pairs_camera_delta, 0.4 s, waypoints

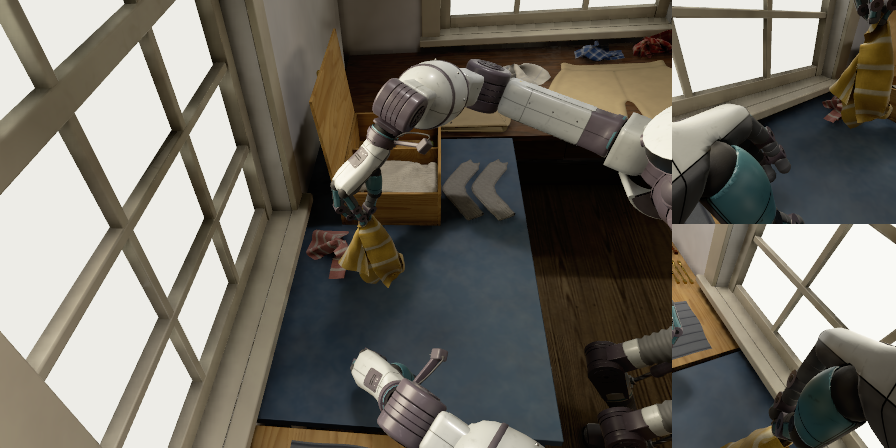R 55 -16 1172, 13 73 67, -92 34 -20, 0, tips 20 48 153, 31 60 154, 6 62 154. L 116 294 1087, 40 25 88, 84 29 -46, 50, tips 21 -23 153, 30 -93 154, 6 -93 155. Base. Camera 1156, -11 -73 -67

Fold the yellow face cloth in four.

R: position x=+0 y=+0 z=+0 thumb thumb_x=+5 thumb_y=+28 thumb_z=-11 index index_x=-2 index_y=-16 index_z=-8 middle middle_x=+1 middle_y=-7 middle_z=-4 | L: grip=-1 thumb thumb_x=+0 thumb_y=+0 thumb_z=+0 index index_x=+0 index_y=+0 index_z=+0 middle middle_x=+0 middle_y=+0 middle_z=+0
